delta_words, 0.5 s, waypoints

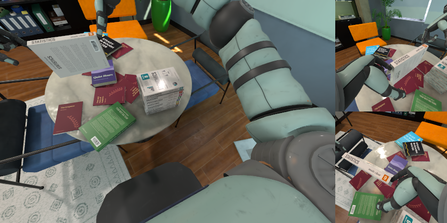R -187 209 372, -24 71 -66, -44 53 73, 41, tips 13 3 104, 13 75 105, 5 37 63. L -367 223 283, 67 74 -2, 14 -14 -98, 41, tips 12 -3 105, 13 -76 105, 5 -37 62. Base. Head -24 49. Camera 1265, 7 87 49, 100 -8 0

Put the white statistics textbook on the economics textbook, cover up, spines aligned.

R left 4 up 1 near 5 ccw 1 tipleft 1 close 1i506498501m500500500 L right 5 cw 1 tipright 1 open 2t500500500i507495500m500500500 B495497495 E500500
